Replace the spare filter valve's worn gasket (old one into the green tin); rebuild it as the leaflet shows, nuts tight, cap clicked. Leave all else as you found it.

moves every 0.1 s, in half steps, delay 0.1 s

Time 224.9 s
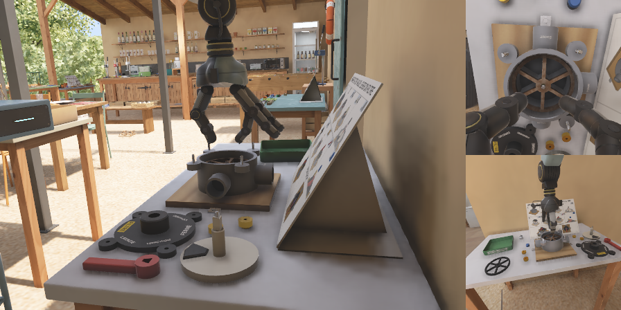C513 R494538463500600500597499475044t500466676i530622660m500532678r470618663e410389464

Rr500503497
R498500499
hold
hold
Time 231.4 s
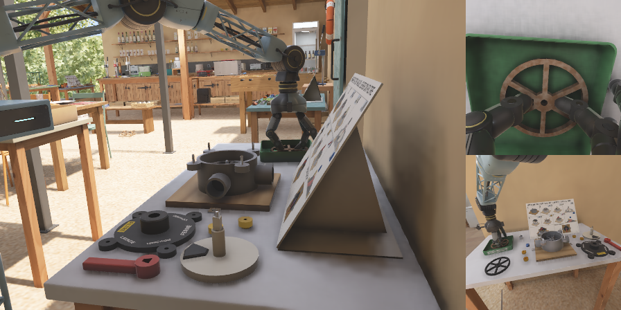C513 R545566545500600500599500489030t500472676i530597675m500526678r470600674e444458503

Rt500503499m500495499r500499501
Rt500501500m500499500
Rt500499500m500501500r500501500
hold
Rt500498500m500501500
Rm500501500
Rt500495500m500505500
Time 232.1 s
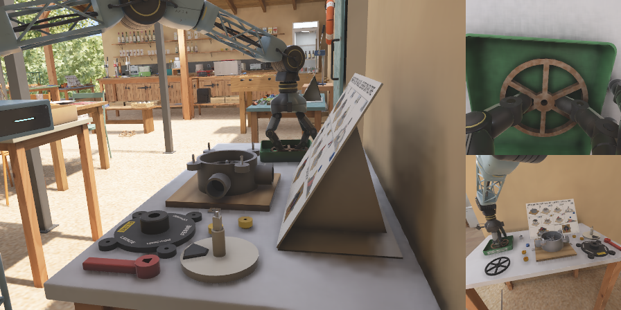C513 R545566545500600500599500489033t500471676i530597675m500527678r470600674e444458503

Rt500490500i500513493m500510500r500512493
Rt500486499i500519488m500512499r500516490
Rt500485499i500519488m500509500r500519487
Rt500488499i500514490m500505500
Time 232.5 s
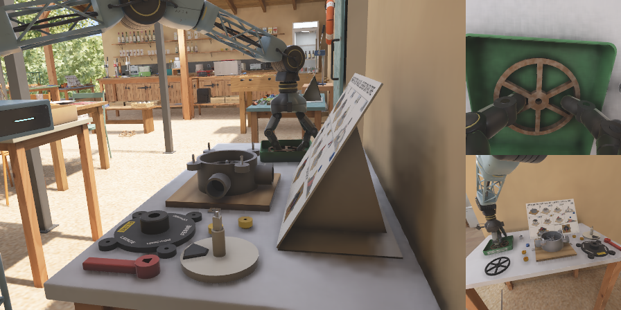C513 R545566545500600500599500489053t500461676i530611667m500537678r470612667e444458503

Rt500494500i500509493r500509492
Rt500502500i500506495r500506495
Rt500505501i500504497
Ri500503498
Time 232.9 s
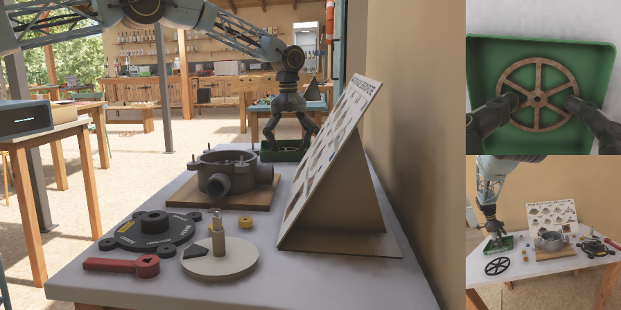C513 R545566545500600500599500489062t500454675i530623658m500539678r470624658e444458503

hold
Rt500501500m500502500
hold
R500498500
R500492500
R500470500
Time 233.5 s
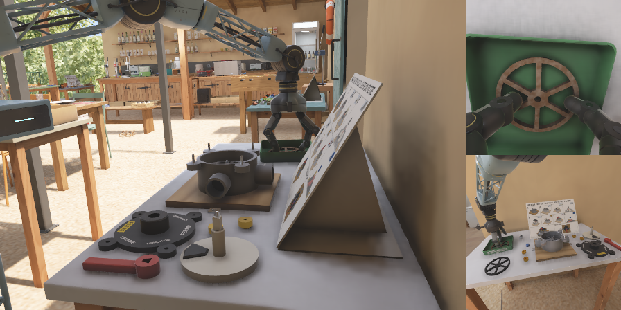C513 R545566545500600500599500489059t500458676i530625657m500540678r470625657e444458503

R497446498m500499500
R473438498m500499500
R447446499e464408509
R452468502
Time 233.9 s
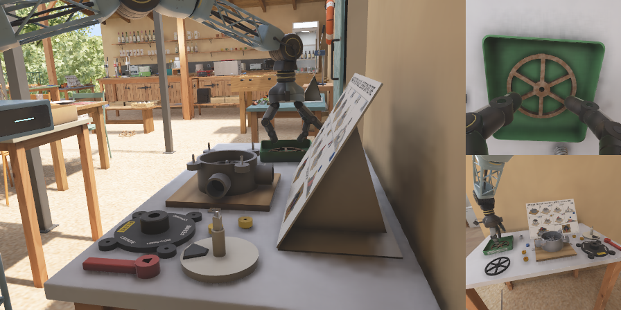C513 R542557545500600500599500489059t500458676i530625657m500540678r470625657e442451502

R477486500
hold
hold
R500496500
